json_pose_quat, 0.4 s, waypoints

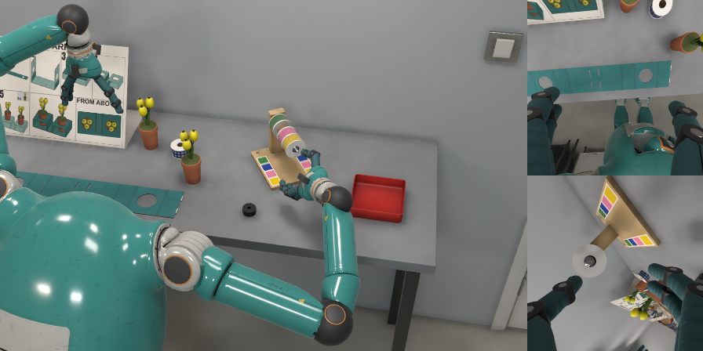R 503 -349 119, 70 63 -33, -62 32 -72, 79, tips 0 -49 145, 12 47 147, -12 47 147. L 408 163 289, 0 0 -100, 0 -100 0, 126, tips 0 75 145, 12 -74 147, -12 -74 147. Base. Camera -768 -719 1272, 70 25 -66, 32 -95 -2
{"right": {"position": [0.503, -0.349, 0.119], "rotation": [0.577, -0.584, 0.570, -0.038], "gripper": 0.079, "thumb": [0.000, -0.049, 0.145], "index": [0.012, 0.047, 0.147], "middle": [-0.012, 0.047, 0.147]}, "left": {"position": [0.408, 0.163, 0.289], "rotation": [0.000, 1.000, 0.000, 0.000], "gripper": 0.126, "thumb": [0.000, 0.075, 0.145], "index": [0.012, -0.074, 0.147], "middle": [-0.012, -0.074, 0.147]}, "base": [0.000, 0.000, 0.000]}

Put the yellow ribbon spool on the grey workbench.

{"right": {"position": [0.535, -0.351, 0.122], "rotation": [0.671, -0.497, 0.550, -0.033], "gripper": 0.080, "index": [0.012, 0.048, 0.146], "middle": [-0.012, 0.047, 0.146]}}
